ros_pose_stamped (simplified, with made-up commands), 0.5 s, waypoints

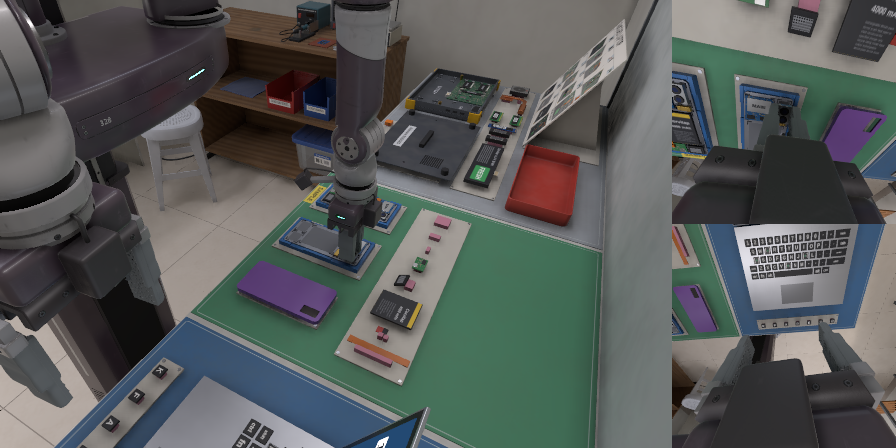R 299 -286 1066, 0 0 -100, 0 -100 0, 94. L 379 126 840, -1 0 -100, -11 -99 0, 17. Base. Camera 550 -417 1362, -27 73 -63, 93 37 2
right_pose: {position: {x: 0.2993, y: -0.2859, z: 1.0656}, orientation: {x: -1.000, y: 0.000, z: 0.001, w: 0.001}}
right_gripper: {position: 0.0940}
left_pose: {position: {x: 0.3787, y: 0.1261, z: 0.8401}, orientation: {x: 0.999, y: -0.053, z: -0.003, w: 0.000}}
left_gripper: {position: 0.0174}
base: {forward: 0.0000, left: 0.0000, turn_left: 0.000}

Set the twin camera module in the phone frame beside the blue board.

left_pose: {position: {x: 0.3788, y: 0.1269, z: 0.8331}, orientation: {x: 0.999, y: -0.053, z: -0.002, w: 0.004}}
left_gripper: {position: 0.0145}
base: {forward: 0.0001, left: -0.0001, turn_left: 0.000}
